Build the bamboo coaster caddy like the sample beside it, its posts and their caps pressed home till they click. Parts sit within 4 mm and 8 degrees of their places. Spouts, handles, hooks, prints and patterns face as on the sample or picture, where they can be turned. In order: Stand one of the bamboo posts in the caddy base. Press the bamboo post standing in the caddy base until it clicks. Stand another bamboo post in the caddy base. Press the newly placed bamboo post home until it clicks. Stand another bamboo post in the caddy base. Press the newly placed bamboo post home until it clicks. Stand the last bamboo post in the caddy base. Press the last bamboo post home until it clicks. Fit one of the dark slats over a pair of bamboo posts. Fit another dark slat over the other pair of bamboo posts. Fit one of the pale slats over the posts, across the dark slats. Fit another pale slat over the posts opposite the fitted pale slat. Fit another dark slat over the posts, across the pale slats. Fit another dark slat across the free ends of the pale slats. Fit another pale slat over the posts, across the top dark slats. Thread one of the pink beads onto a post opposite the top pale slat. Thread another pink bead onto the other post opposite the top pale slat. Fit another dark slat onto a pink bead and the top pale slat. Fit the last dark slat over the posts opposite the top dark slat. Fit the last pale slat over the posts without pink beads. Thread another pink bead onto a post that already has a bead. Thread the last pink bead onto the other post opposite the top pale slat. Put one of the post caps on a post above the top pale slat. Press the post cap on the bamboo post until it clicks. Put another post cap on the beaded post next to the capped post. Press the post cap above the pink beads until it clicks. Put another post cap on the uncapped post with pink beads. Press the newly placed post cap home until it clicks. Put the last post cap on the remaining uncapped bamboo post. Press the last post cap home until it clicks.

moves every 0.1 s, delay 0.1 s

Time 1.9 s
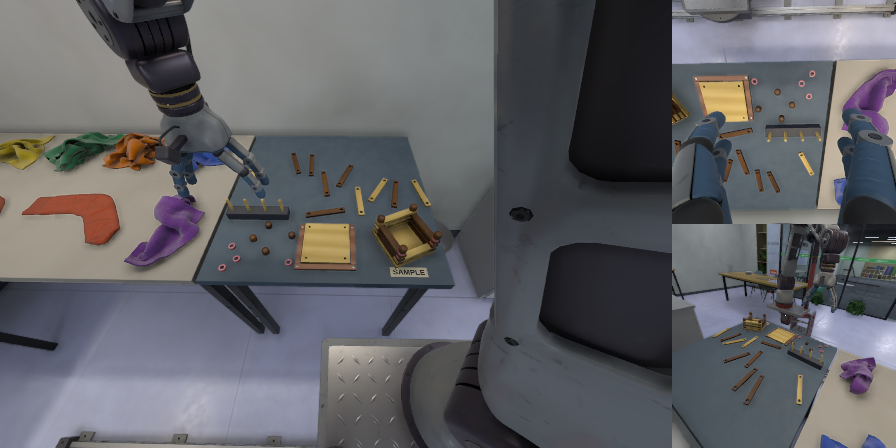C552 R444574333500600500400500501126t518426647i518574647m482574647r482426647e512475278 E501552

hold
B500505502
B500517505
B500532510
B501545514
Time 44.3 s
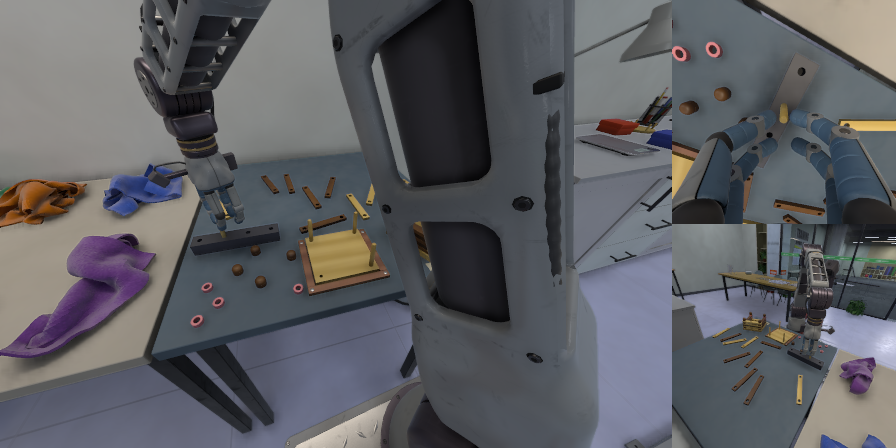C539 R436573345500600500432500573013t519485646i518514647m482515646r482485647e503476287 E480539

Rt500505500i500494500m500495500r500505500
Rt500499500i500499499m500495500r500505500
Rt500499500i500499499m500495500r500505500
Rm500495500r500505500
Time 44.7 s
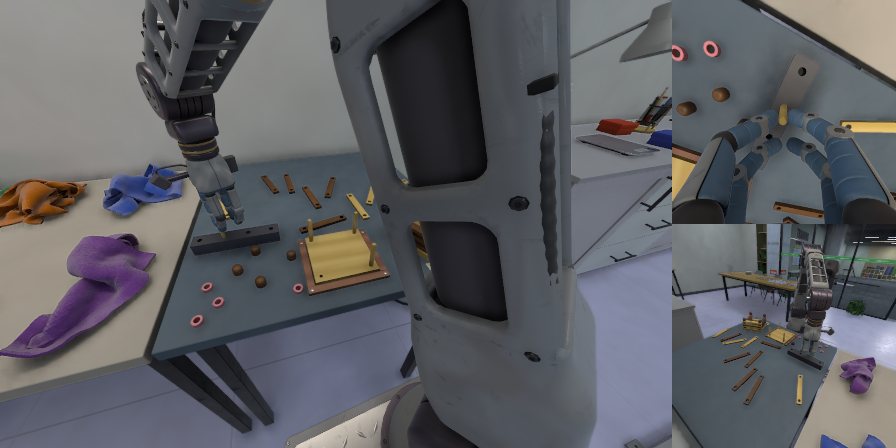C539 R436574345500600500432500573008t519487647i518511647m482509647r482491647e503476288 E480539

Rt500501500m500497500r500503500
Rt500505498i500493497m500495497r500505497
R500499500t500509497i500488495m500490495r500510495
R500493500t500511495i500484493m500487493r500513493
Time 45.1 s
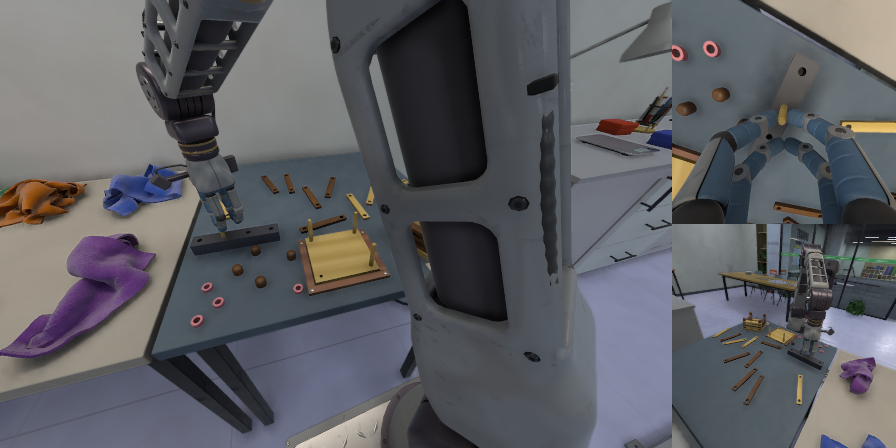C539 R436574345500600500432500573006t519488647i518510646m482506646r482493646e503476288 E480539

R500486500
R502476499m500487494r500513494
R506470497
R520476492
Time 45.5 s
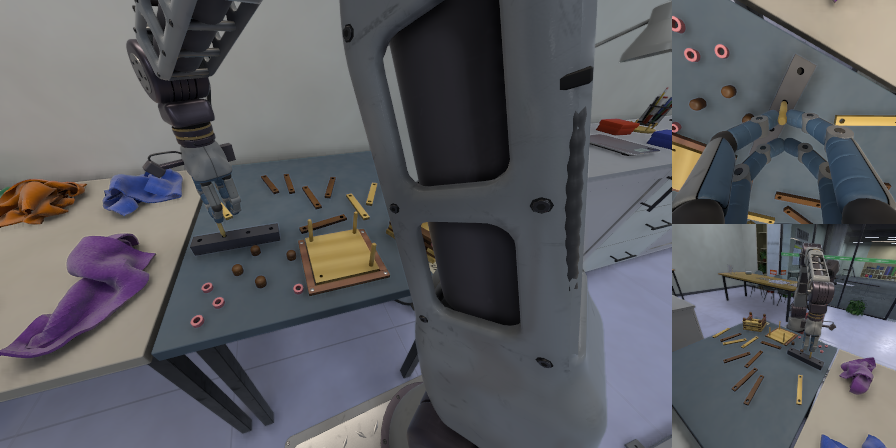C539 R437566345499600500432500573004t519489646i518509646m482505646r482494646e504475286 E480539

R534488486
R542496482
R545500481
R546502480
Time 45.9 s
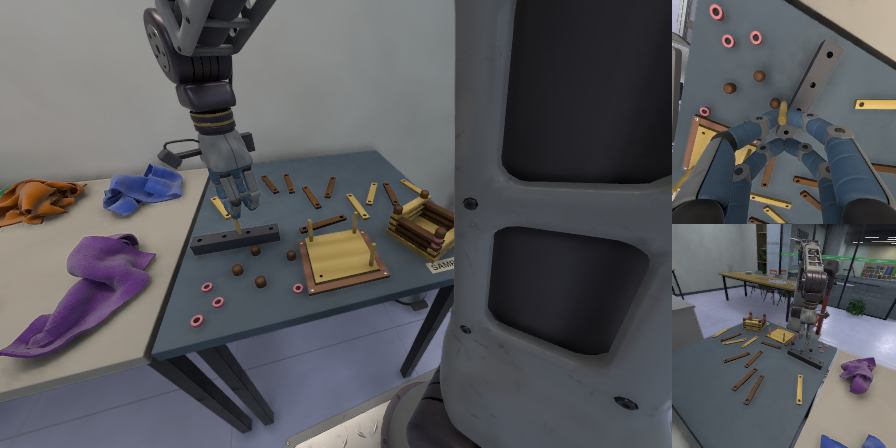C539 R452561339499600500432500573004t519489646i518509646m482505646r482494646e515470278 E480539

R546502480
R546501480
R546501481
R546502481
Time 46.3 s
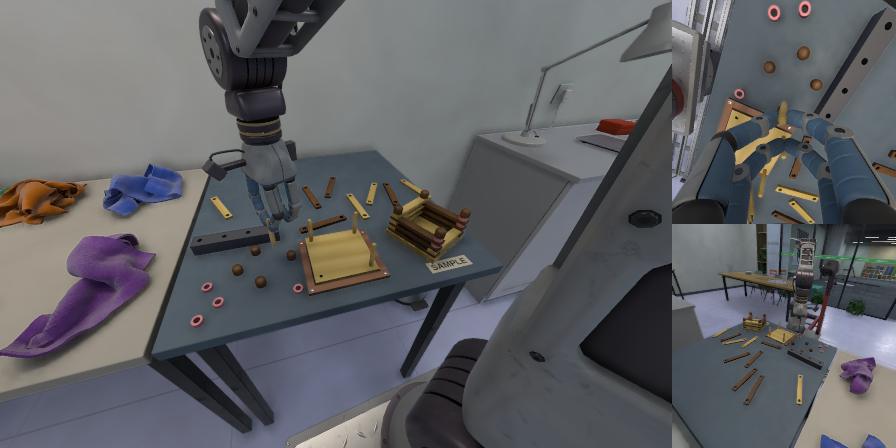C539 R472562330499600500432499573004t519489646i518509646m482505646r482494646e529467265 E480539

R545502481
R541503482
R534505485
R521508491
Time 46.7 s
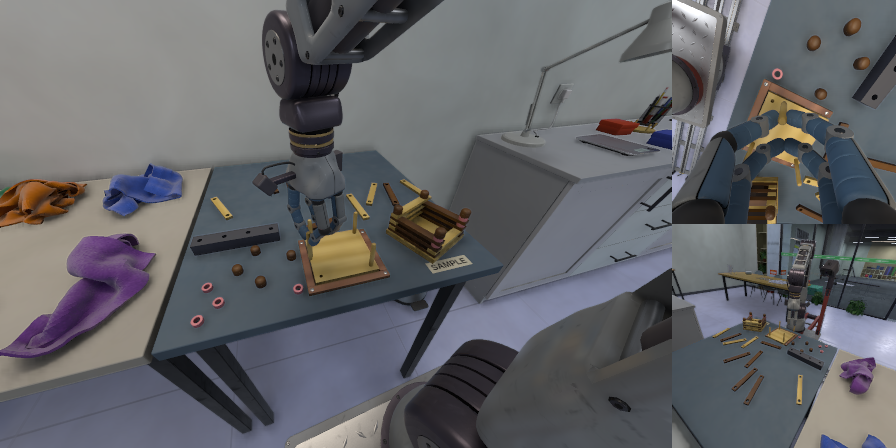C539 R491563322499600500432499573004t519489646i518509646m482505646r482494646e541467251 E480539

R508510497
R501508500
hold
hold
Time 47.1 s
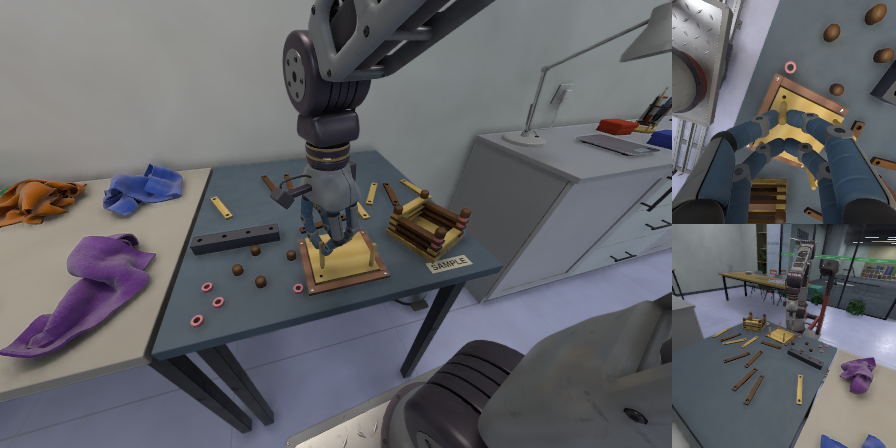C539 R494566321499600500432500573004t519489646i518509646m482505646r482494646e542467248 E480539

hold
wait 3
R498507499
R497513497
R498513498
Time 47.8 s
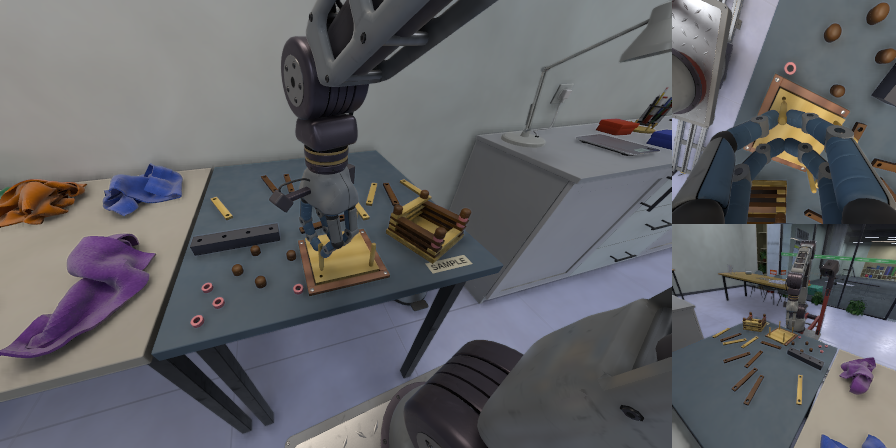C539 R494568321500600500432500574004t519489646i518509646m482505646r482494646e542467249 E480539

R500509499
R500508500
R500507500
R500505500
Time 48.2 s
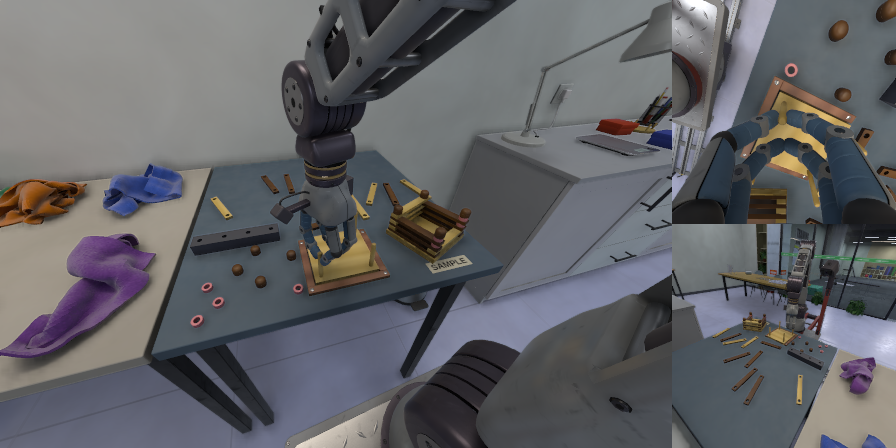C539 R493573320500600500432500574004t519489646i518509646m482505646r482494646e541467251 E480539

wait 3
Rt500505498i500492497m500494497r500507497
Rt500501500i500499500m500499500r500501500
Rt500499500i500501500m500501500r500499500
hold
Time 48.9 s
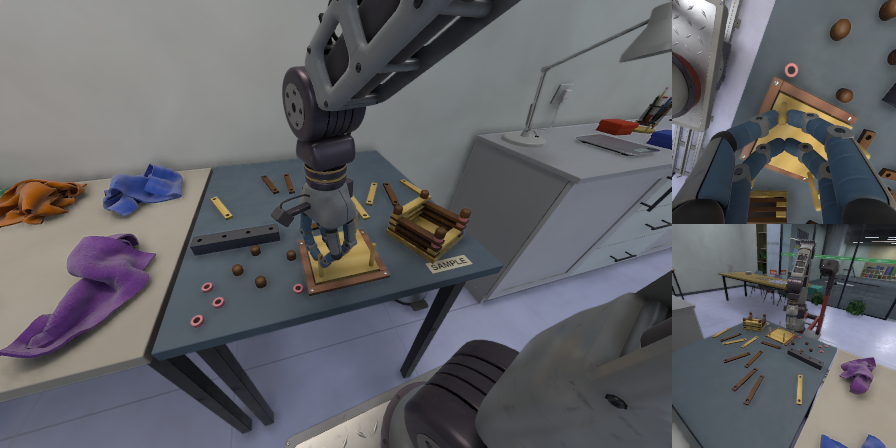C539 R493573320500600500432500573005t519488646i518510646m482506646r482494646e541467251 E480539

Rt500499499i500501499m500501499r500499499
Rt500499500
Rt500495500i500505500m500505500r500495500
Rt500494500i500506500m500509500r500492500
Rt500496500m500508501r500492501
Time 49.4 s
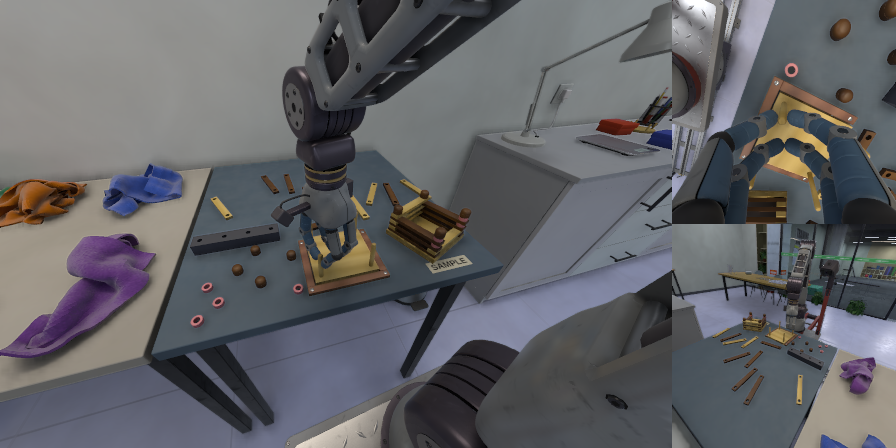C539 R493573320500600500432500573010t519486646i518512646m482508645r482492645e541467251 E480539

Rt500499500m500506501r500494501
Rt500501501
Rt500501500
hold
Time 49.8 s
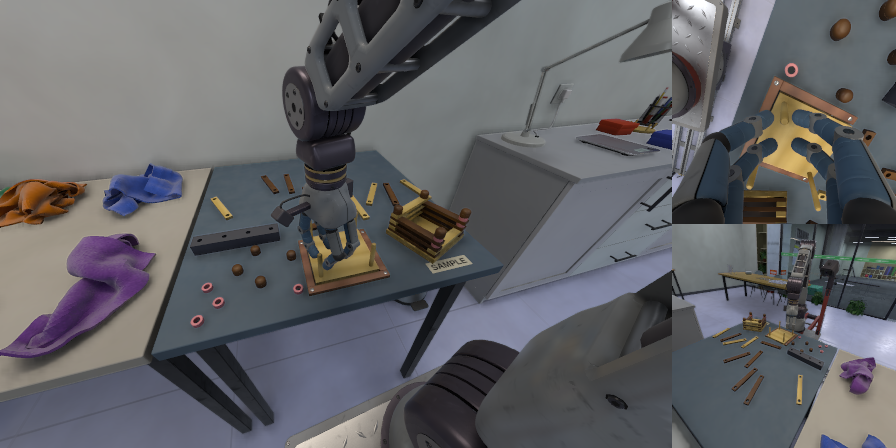C539 R493573320500600500432500573019t519482647i518517646m482516646r482484646e541467251 E480539

hold
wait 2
R499489500t500503500i500498500m500497500r500503500
R499480500t500504500i500496500m500495500r500505500
R499483500t500504500
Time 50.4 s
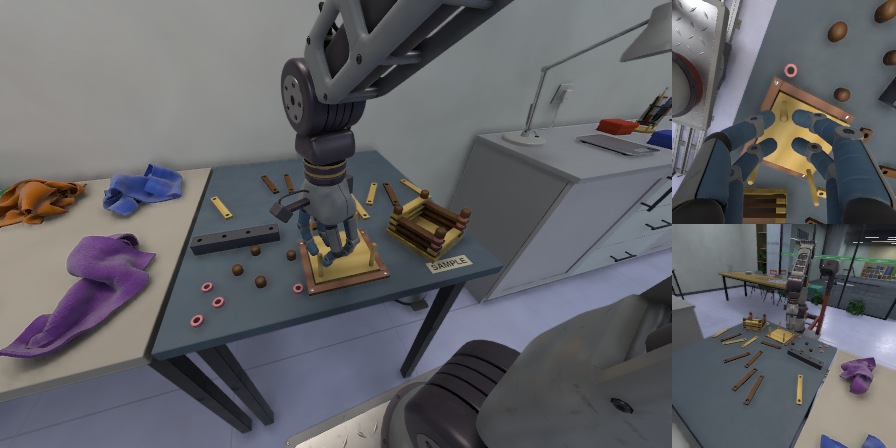C539 R493569320499600500432500573015t519485646i518516646m482515647r482485647e542467249 E480539

R500493500t500504500i500496500m500495500r500505500
R500499500t500504500i500496500m500495500r500505500
R500502500t500504500m500495500r500505500
R500503500t500504500i500496500m500495500r500505500
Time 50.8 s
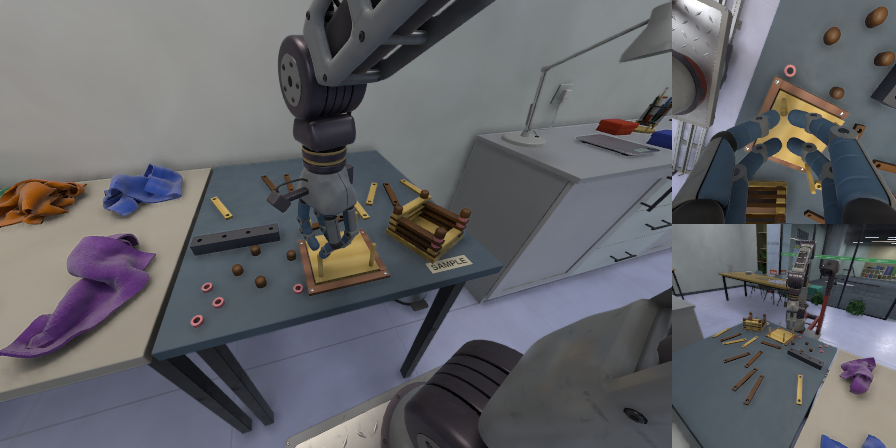C539 R493567320500600500432500573007t519489646i518512646m482510647r482490647e542467249 E480539

R500503500t500504500i500496500m500495500r500505500
R500504500t500504500i500496500
R500506500t500504500i500496500
R500507500i500499500
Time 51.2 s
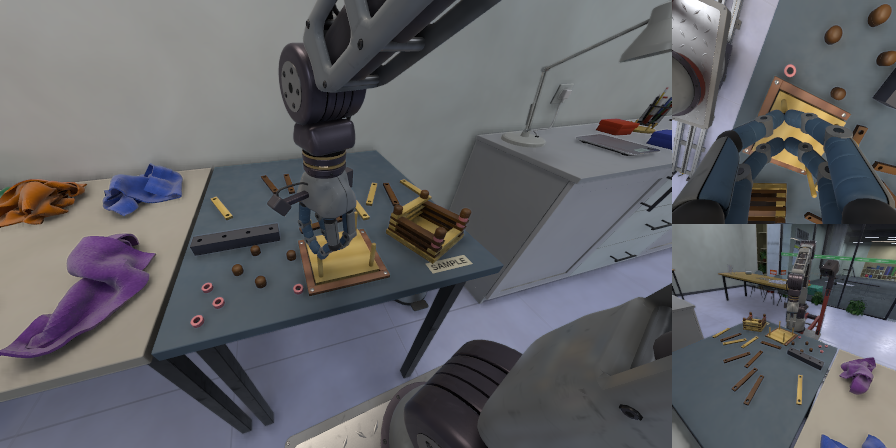C539 R493569320499600500432500573000t519494646i518508646m482507647r482493648e542467249 E480539

R500509500t500505498i500492497m500489495r500511495
R501512500
R501514500i500492497
R501514499
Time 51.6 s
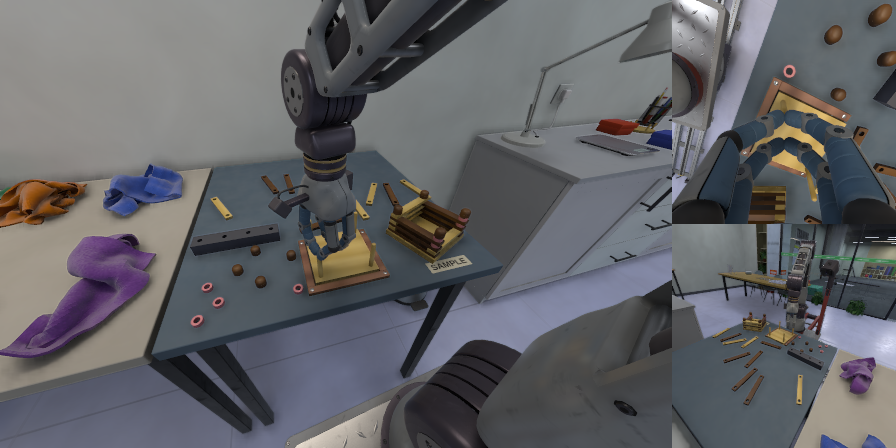C539 R493570320498600500432499573000t519494646i518508645m482506647r482494647e541467250 E480539

hold
Rt500509496
Rt500509496i500487495m500488495r500512495
Rt500507497i500489496m500491496r500509496
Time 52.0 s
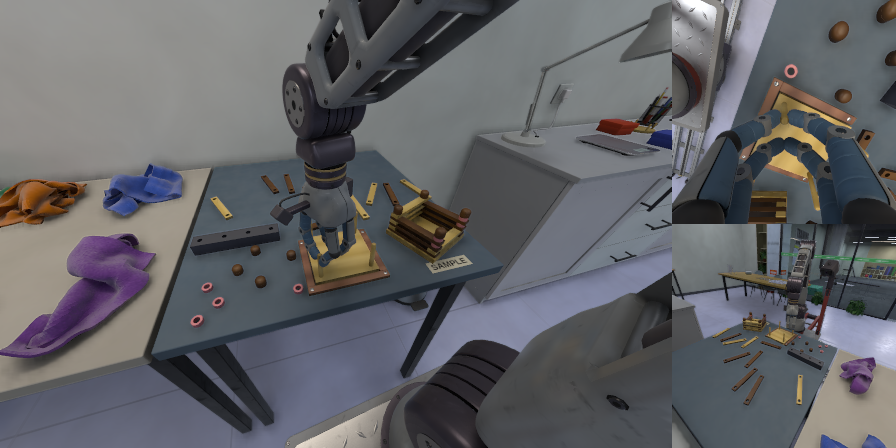C539 R493573320499600499432500574004t519491647i518511647m482506647r482494647e541467251 E480539

R500501500t500502499i500496499m500497499r500503499
R500500500t500499500i500501500m500501500r500499500
hold
Rt500499500i500501500m500501500r500499500
Rt500499500i500501500m500501500r500499500
Rt500497500i500503500m500503500r500497500
Rt500494499i500506499m500508499r500492499
Rt500494499i500507499m500509499r500491499
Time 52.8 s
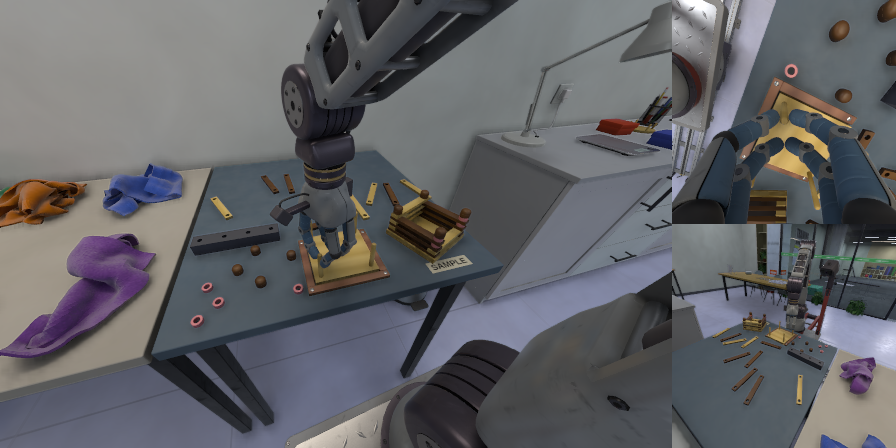C539 R493573320500600500432500573011t519487648i518514647m482509647r482491647e541467251 E480539

Ri500505499
Rt500499500i500502500
R500498500t500503500i500499500m500498500r500502500
R500490500t500505500i500496501m500495500r500505500
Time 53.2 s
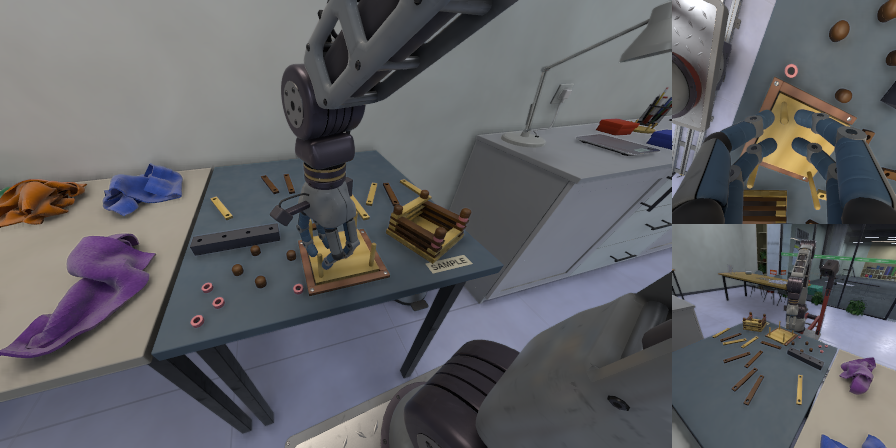C539 R493573320500600500432500573021t519482647i518520646m482517646r482483647e541467251 E480539

R500483500t500506500
R500486500t500505500i500496500m500495500r500505500
R500493501t500505500i500494500m500495500r500505500
Rt500505500i500494500m500495500r500505500
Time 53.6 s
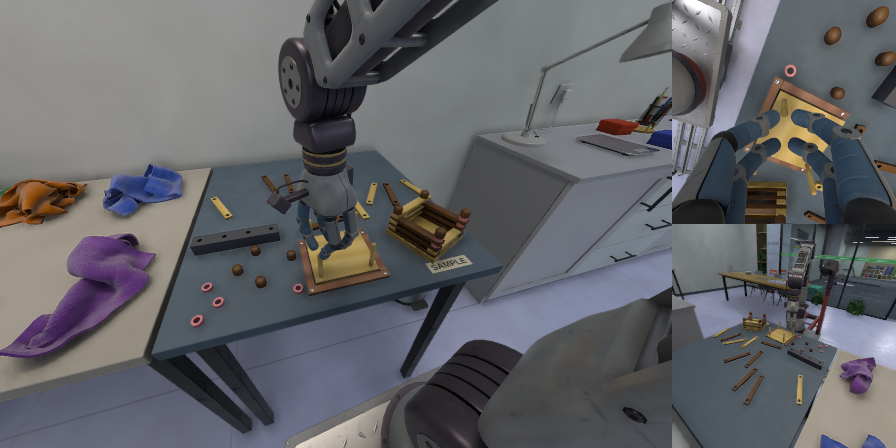C539 R493567320500600500432500573011t519489647i518516647m482511647r482489647e542467249 E480539

R499501500t500505500i500495500m500495500r500505500
Rt500505500i500494500m500495500r500505500
R500502500t500503500i500494500
Ri500494500
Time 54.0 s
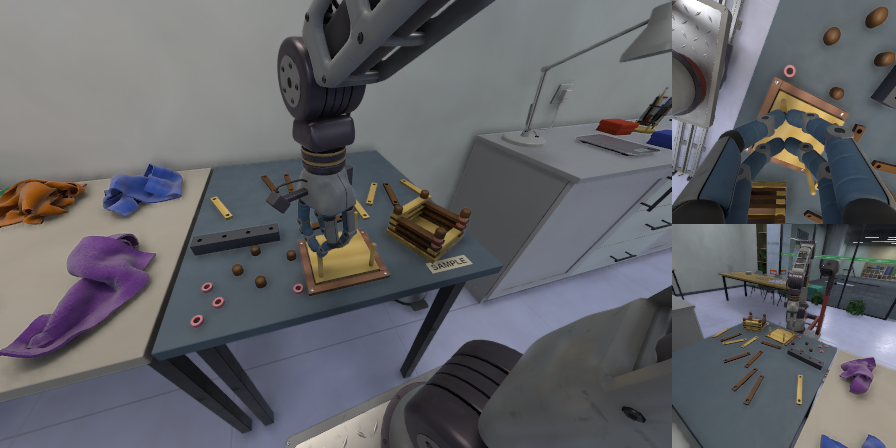C539 R493568320500600500432500573000t519495647i518509647m482507647r482493647e542467249 E480539

R500502500t500505498i500493497m500492497r500508497
R500504500t500507497i500491496m500490496r500510496
R500506500t500503499i500496498m500495498r500506498
R500508500t500503499m500495498
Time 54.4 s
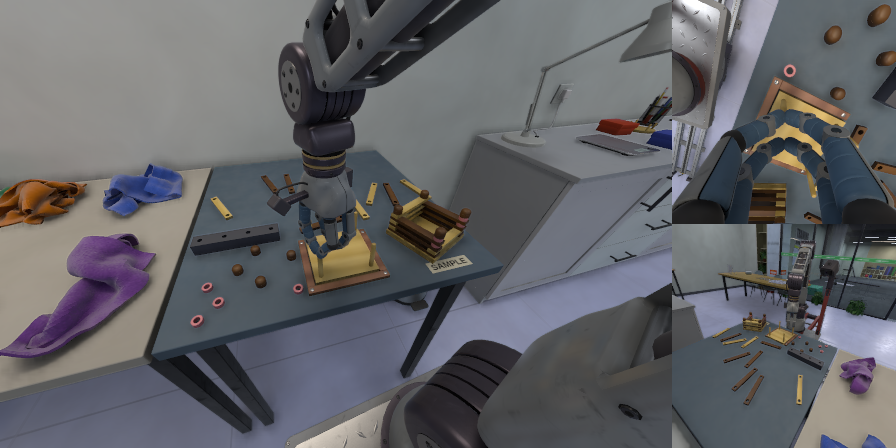C539 R493569320499600500432500573000t519496647i518508647m482506647r482494647e542467249 E480539

R500510500t500507497i500491495m500489495r500511495
R500513500
R501516500
R501516500
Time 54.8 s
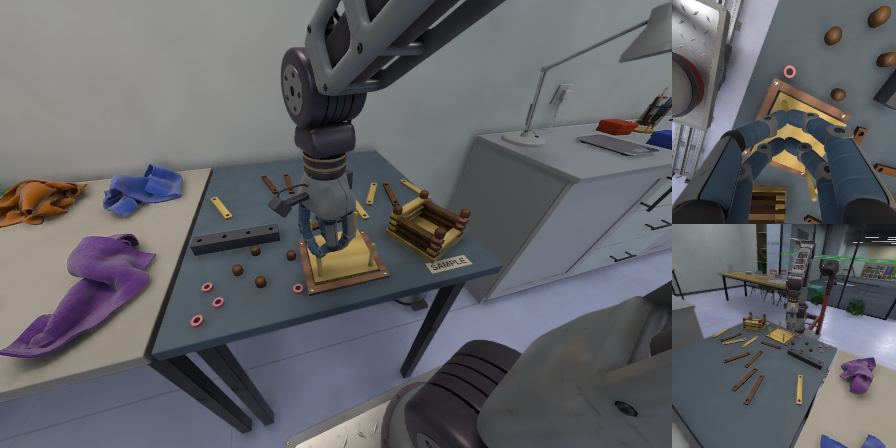C539 R493570320498600499432499573000t519499644i518511647m482506647r482494647e541467250 E480539

hold
hold
hold
R501500500
R501488500
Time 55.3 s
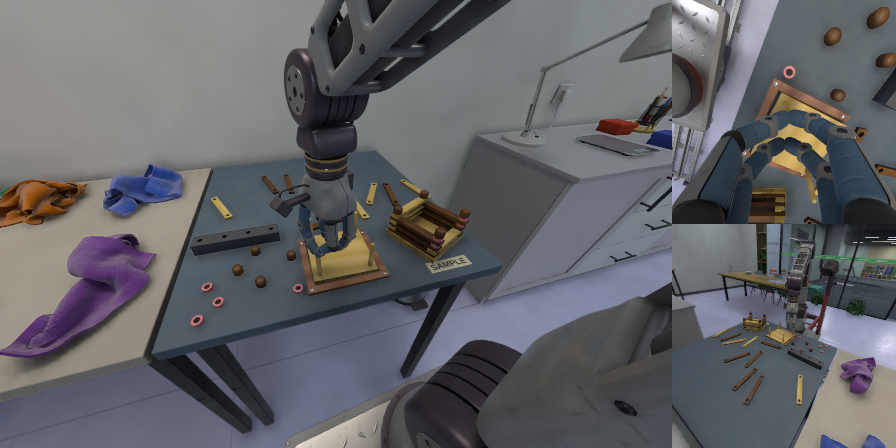C539 R499572327497600499432499573000t519500643i518512646m482506647r482494647e548469256 E480539

R500485500
R500487500i500488496m500488495r500512495
R500490500t500506497i500487495m500488494r500512494
R500492500m500487494r500513494
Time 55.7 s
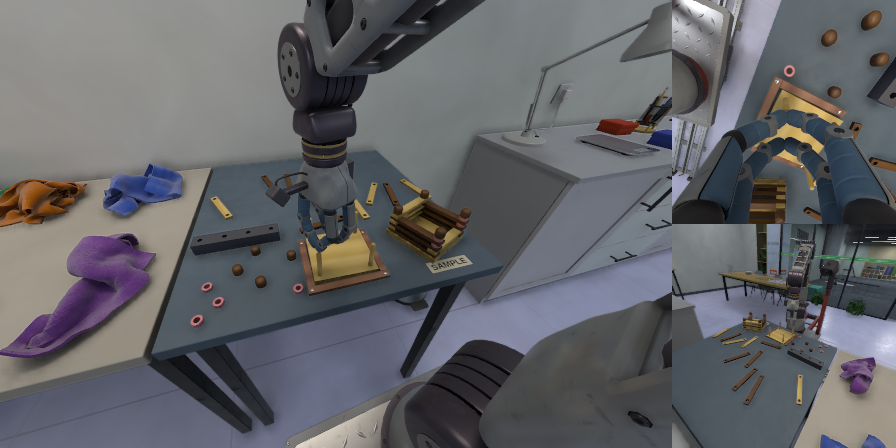C539 R493564320499600500432500573000t519497646i518509647m482506647r482494647e543467248 E480539

R500495500
Rt500508496i500486494m500486493r500514493
Rt500506497i500488495m500488494r500512494
Rt500501499i500495498m500495497r500505497
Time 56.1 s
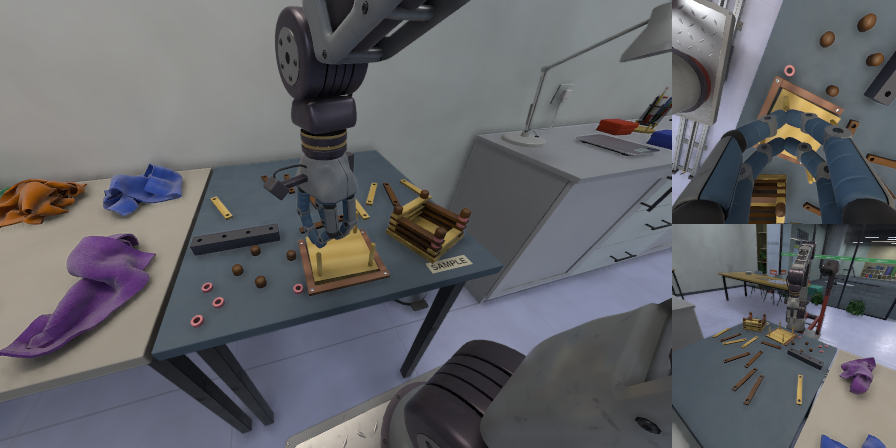C539 R493562320500600500432500573000t519496646i518508647m482506647r482494647e543467247 E480539

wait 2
Rt500502499m500495498
Rt500492503i500505502m500505502r500495502
Rt500471507i500526506m500526506r500474506
Rt500446505i500548505m500548505r500449505
Rt500442498i500553500m500554501r500441499
Rt500464496i500538496r500460496
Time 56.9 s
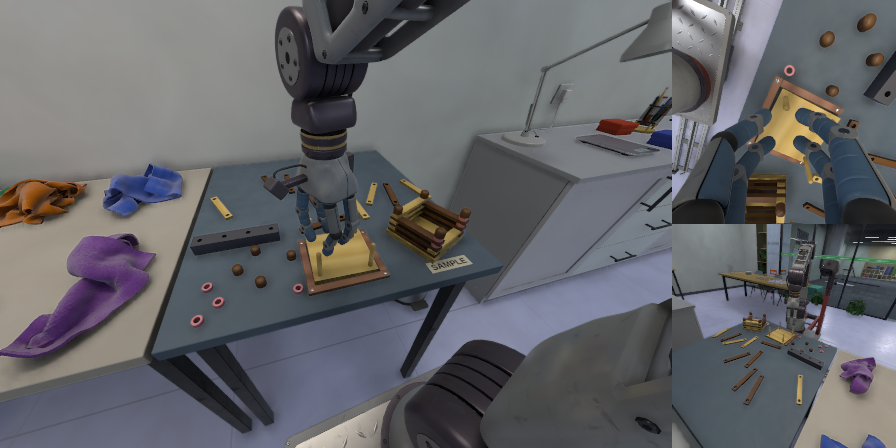C539 R493562320500600500432500573045t519468653i518530653m482527653r482472653e543467247 E480539

Rt500479494i500526493m500529493r500474493
hold
Rt500494497m500509496
Ri500503499r500498499
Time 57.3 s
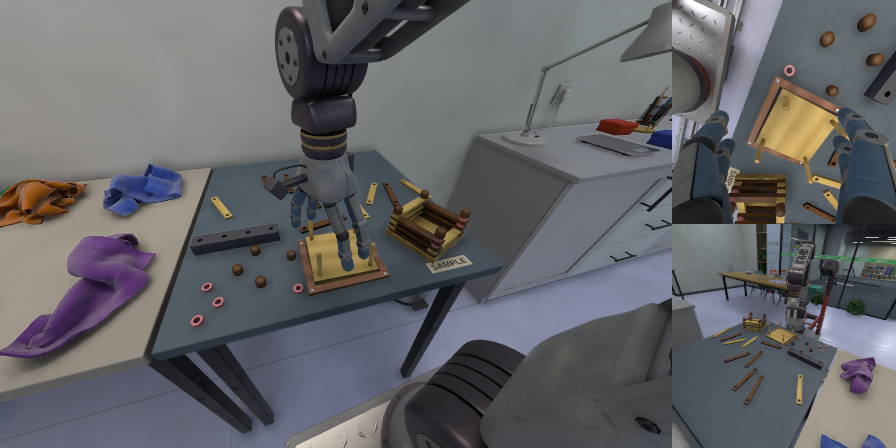C539 R493562320500600500432500573126t519428648i518571648m482571648r482428648e543467247 E480539

hold
R500499500t500505500i500498500m500498500r500502500
R500493502500499500500t500510500i500494500m500495500r500505500
R500488508500497500500t500513500i500491500m500492500r500508500
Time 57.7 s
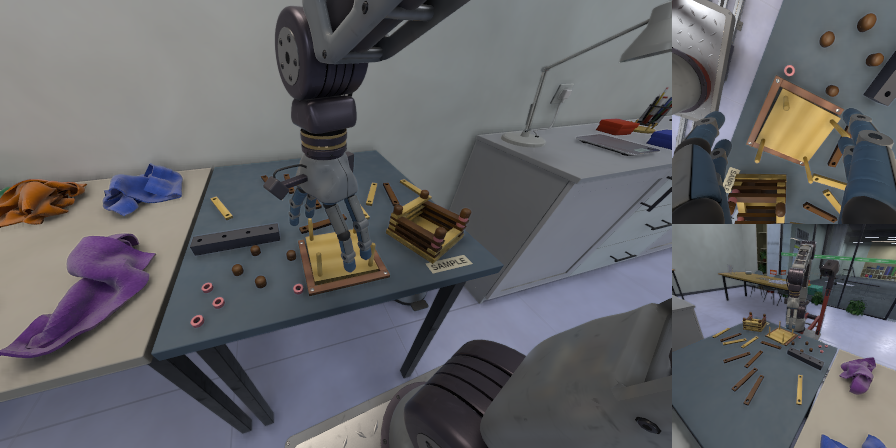C539 R493562320500600500432500573126t519427646i518574647m482574646r482427647e543467247 E480539

R500492523500493500500t500511500i500490500m500490500r500510500
R499499539500491500500t500508500i500490500m500489500r500510500
R499507548500490500500t500505500i500490500m500489500r500511500
R500512551500489500500t500504500i500489500m500489500r500511500
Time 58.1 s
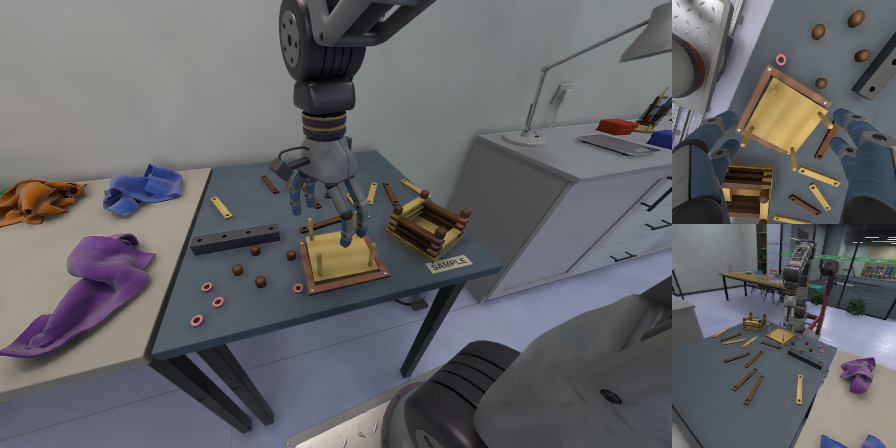C539 R493559330499600500426500567105t519441646i518562647m482562647r482438647e539466253 E480539

R500514552501489500500t500504500i500489500m500489500r500511500
R500515552501489500500t500505500i500489500m500489500r500511500
R500515552501489500500t500506500i500489496m500488496r500511496
R500515552501489500500t500507500i500489492m500488491r500511492
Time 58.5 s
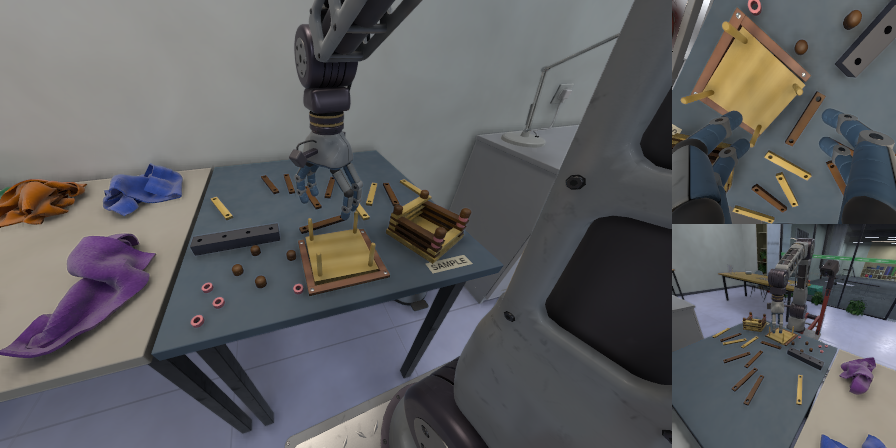C539 R493565352499600499416500554086t519447647i518549647m482549647r482451647e530468272 E480539

R499514552501489500500t500508499i500489488m500489487r500511488
R500514552501489500500t500509495i500490487m500490487r500510487
R500514552501489500500t500509492i500491491m500496493r500509491
R500515552501489500500t500509489i500496495m500496496r500503495
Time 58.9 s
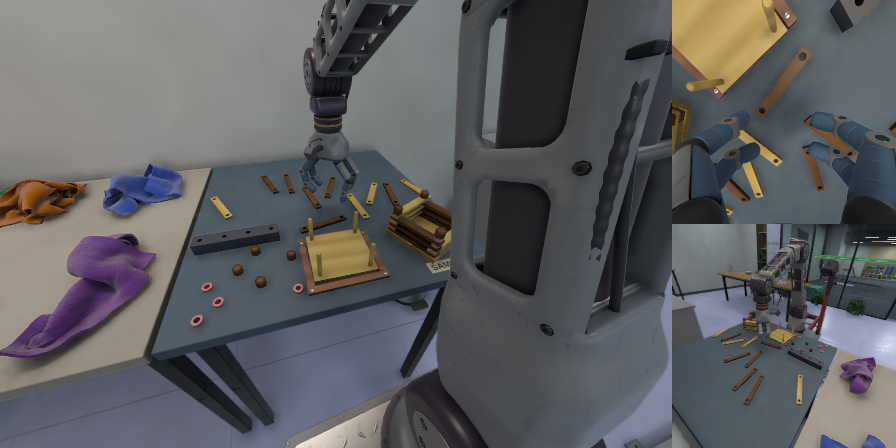C539 R493571375499600500408499539062t519457645i518534635m482534634r482466635e524473293 E480539

R499515552500489500500t500509489i500497499m500497499r500503499
R500514551500490500500t500509493i500499500m500501500r500501500
R500515548501490500500t500507501i500490497m500492497r500511497
R500515543501491500500t500495504i500499500m500499500r500501500
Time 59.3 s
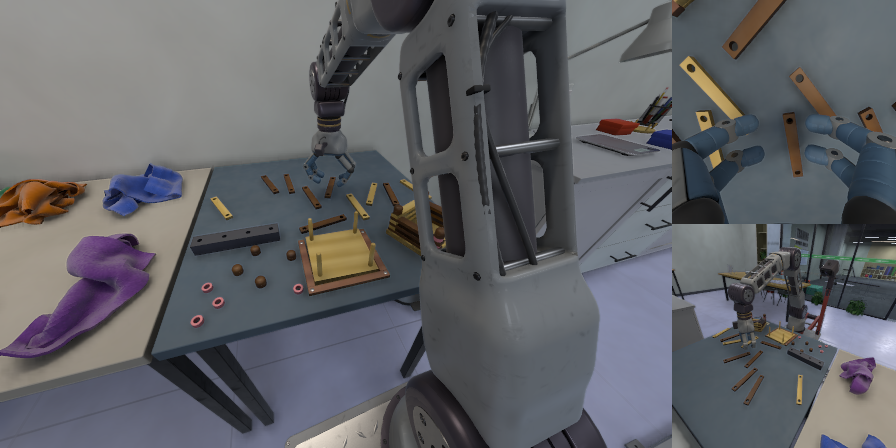C539 R493577398499600499403499523045t519468632i518529631m482530631r482471631e520483313 E480539

R499515527501493500500t500497498i500501500m500499500r500499500
R500514511501495500500t500501495
R500508502t500506496i500494498m500492498r500506498
R500504500t500512496i500482492m500481492r500518492
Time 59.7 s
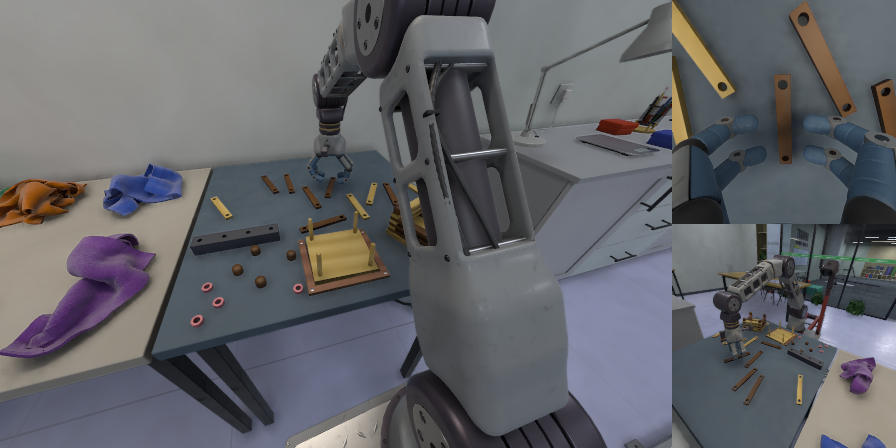C539 R492583410499600500401499512044t519468632i518528630m482528631r482472630e518492324 E480539

Rt500500499i500502500m500501500r500499500
Rt500499500i500506502
Rt500495501i500512504
Rr500494502
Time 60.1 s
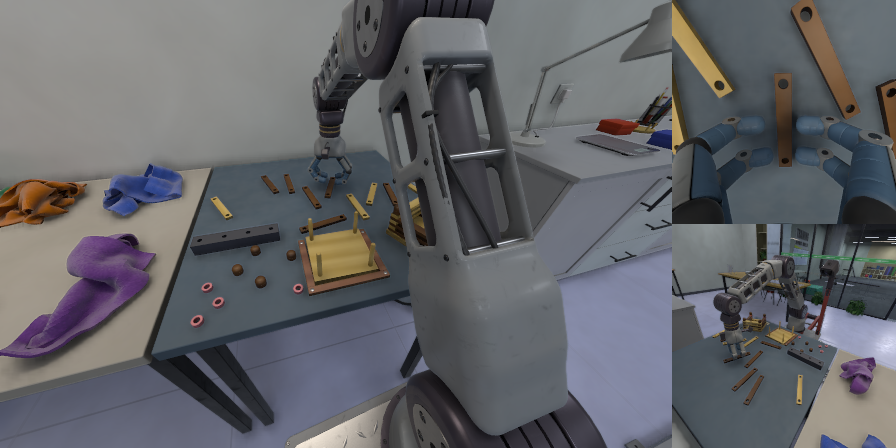C539 R493584410499600500401499512034t519473630i518523629m482523629r482477629e518492324 E480539

hold
hold
R500507500t500497500i500499500m500499500r500502500
R499514500t500501500i500496500m500495500r500505500
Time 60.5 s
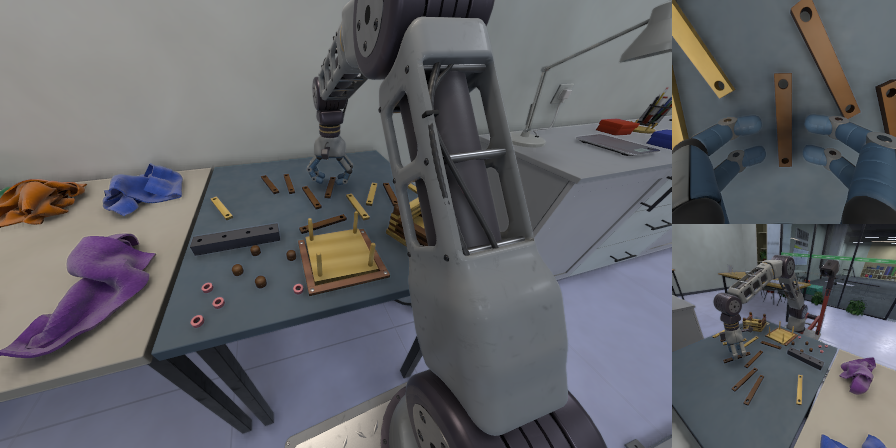C539 R493584410499600500401499512042t519471630i518529630m482528630r482472631e518492324 E480539

R499516500t500505500
R500512500t500507500i500496500m500495500r500505500
R500508500i500496500m500495500r500505500
R500504500t500503500i500496500m500495500r500505500
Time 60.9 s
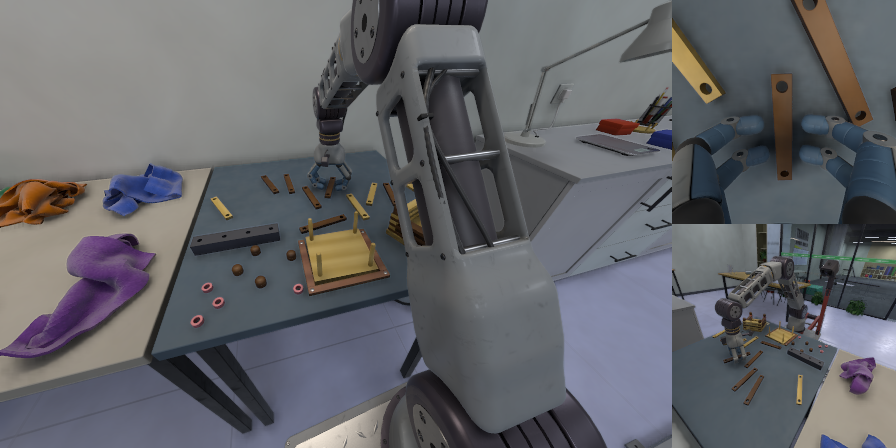C539 R492591410499600500401499512033t519475630i518524630m482523630r482477631e517493326 E480539

Rt500502500i500496500m500495500r500505500
R500501500t500503500i500496500m500495500r500505500
Rt500504500i500496500m500495500r500505500
Rt500504500i500496500m500495500r500505500
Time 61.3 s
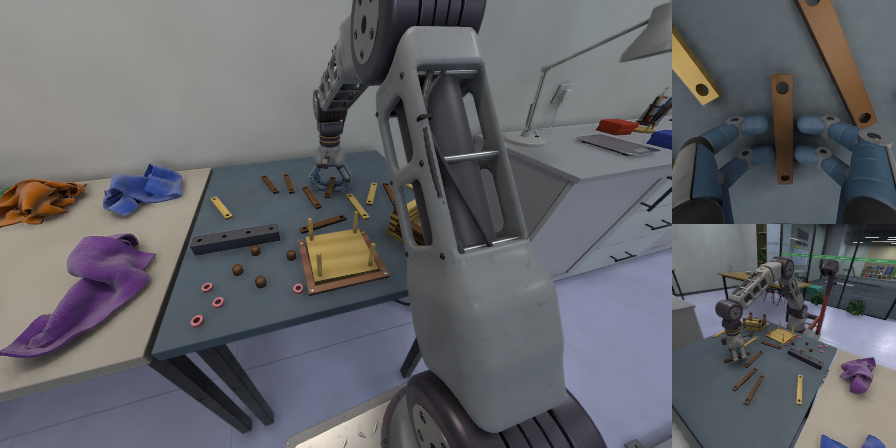C539 R492591410499600500401499512027t519478630i518520630m482518630r482482630e517493326 E480539

Rt500504500i500496500m500501500r500500501
Rt500504500i500496500m500501500r500499500
Rt500504500i500496501
Rt500499500i500500501r500501500
